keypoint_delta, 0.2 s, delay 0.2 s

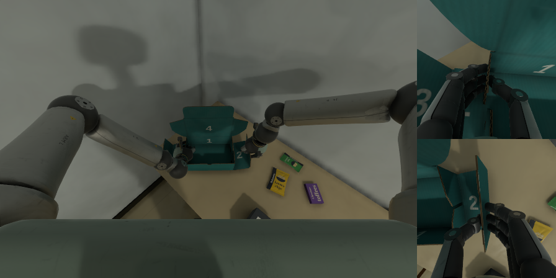R 200 675 363, 0 98 20, 100 0 1, 0, tips 0 -10 145, 23 5 147, 0 6 146, -23 6 147. L -119 729 423, 1 61 79, 100 -2 1, 0, tips 0 8 144, 23 -5 146, 0 -6 146, -23 -8 147. Base. Head 0 57. Camera 773, 0 84 54, 100 0 0

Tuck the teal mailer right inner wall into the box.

R419480501555498503563486500t500515493i500494498m500494497r500489495 L500512493501500500501499500t500478488i500512495m500512494r500511495 B500500500
